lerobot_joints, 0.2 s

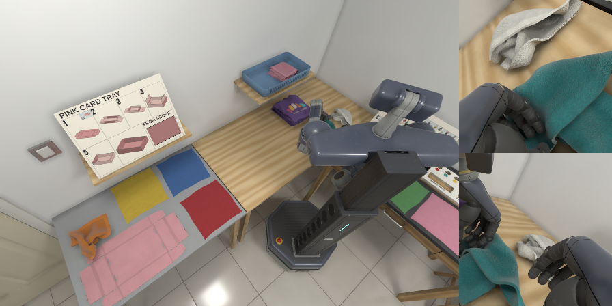R joints 73 -46 -47 116 15 -30 -42, 446 -173 87, 46 6 -89, 86 -29 42, 36, tips 15 21 125, 21 72 125, 4 73 125, -12 73 122, -28 75 109. L joints -28 49 16 39 12 -63 -44, 589 -82 22, -7 4 -100, -55 84 7, 13, tips 15 -35 123, 21 -61 125, 4 -64 125, -13 -61 122, -28 -63 109. Torso joints 582. Base. Camera -531 584 1225, 58 -2 -81, 0 -100 2
{"right_j1.pos": 73.5, "right_j2.pos": -46.3, "right_j3.pos": -46.8, "right_j4.pos": 116.4, "right_j5.pos": 14.5, "right_j6.pos": -29.6, "right_j7.pos": -42.0, "right_grip.pos": 38, "right_thumb_x.pos": 14.9, "right_thumb_y.pos": 21.4, "right_thumb_z.pos": 124.7, "right_index_x.pos": 21.0, "right_index_y.pos": 72.0, "right_index_z.pos": 125.2, "right_middle_x.pos": 4.1, "right_middle_y.pos": 72.8, "right_middle_z.pos": 125.2, "right_ring_x.pos": -12.5, "right_ring_y.pos": 73.0, "right_ring_z.pos": 121.5, "right_little_x.pos": -27.9, "right_little_y.pos": 75.0, "right_little_z.pos": 109.0, "left_j1.pos": -28.4, "left_j2.pos": 49.0, "left_j3.pos": 16.2, "left_j4.pos": 39.3, "left_j5.pos": 11.6, "left_j6.pos": -63.5, "left_j7.pos": -44.1, "left_grip.pos": 13, "left_thumb_x.pos": 15.3, "left_thumb_y.pos": -34.7, "left_thumb_z.pos": 123.0, "left_index_x.pos": 21.0, "left_index_y.pos": -60.8, "left_index_z.pos": 124.5, "left_middle_x.pos": 4.2, "left_middle_y.pos": -63.8, "left_middle_z.pos": 124.6, "left_ring_x.pos": -12.6, "left_ring_y.pos": -60.7, "left_ring_z.pos": 121.5, "left_little_x.pos": -27.7, "left_little_y.pos": -62.9, "left_little_z.pos": 109.3, "t1.pos": 582.5, "forward.pos": 0.0, "left.pos": 0.0, "turn_left.pos": 0.0}

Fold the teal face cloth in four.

{"right_j1.pos": 73.6, "right_j2.pos": -46.3, "right_j3.pos": -46.9, "right_j4.pos": 116.4, "right_j5.pos": 14.4, "right_j6.pos": -29.7, "right_j7.pos": -42.0, "right_grip.pos": 37, "right_thumb_x.pos": 14.8, "right_thumb_y.pos": 21.8, "right_thumb_z.pos": 124.7, "right_index_x.pos": 21.0, "right_index_y.pos": 71.9, "right_index_z.pos": 125.2, "right_middle_x.pos": 4.1, "right_middle_y.pos": 72.8, "right_middle_z.pos": 125.2, "right_ring_x.pos": -12.5, "right_ring_y.pos": 73.3, "right_ring_z.pos": 121.6, "right_little_x.pos": -27.8, "right_little_y.pos": 75.7, "right_little_z.pos": 109.0, "left_j1.pos": -28.4, "left_j2.pos": 48.9, "left_j3.pos": 16.1, "left_j4.pos": 38.9, "left_j5.pos": 11.4, "left_j6.pos": -63.4, "left_j7.pos": -44.1, "left_grip.pos": 18, "left_thumb_x.pos": 15.4, "left_thumb_y.pos": -30.3, "left_thumb_z.pos": 124.8, "left_index_x.pos": 21.1, "left_index_y.pos": -64.8, "left_index_z.pos": 125.5, "left_middle_x.pos": 4.2, "left_middle_y.pos": -63.0, "left_middle_z.pos": 126.0, "left_ring_x.pos": -12.8, "left_ring_y.pos": -63.6, "left_ring_z.pos": 121.6, "left_little_x.pos": -27.7, "left_little_y.pos": -66.6, "left_little_z.pos": 109.3, "t1.pos": 582.3, "forward.pos": -0.1, "left.pos": 0.1, "turn_left.pos": 0.0}
